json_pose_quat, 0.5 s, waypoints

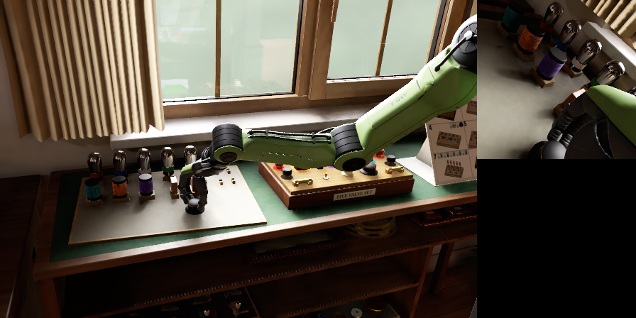R 526 -497 31, 0 0 -100, 39 -92 0, 33, tips 15 23 124, 24 71 125, 6 71 125, -10 40 66. Base. Camera 719 368 569, -30 -85 -43, -95 32 3
{"arm": {"position": [0.526, -0.497, 0.031], "rotation": [0.001, 0.980, 0.199, -0.001], "gripper": 0.033, "thumb": [0.015, 0.023, 0.124], "index": [0.024, 0.071, 0.125], "middle": [0.006, 0.071, 0.125], "ring": [-0.010, 0.040, 0.066]}, "base": [0.000, 0.000, 0.000]}

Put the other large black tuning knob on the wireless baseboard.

{"arm": {"position": [0.526, -0.498, 0.030], "gripper": 0.016, "thumb": [0.016, 0.030, 0.123], "index": [0.024, 0.067, 0.125], "middle": [0.006, 0.067, 0.125], "ring": [-0.010, 0.040, 0.063]}}
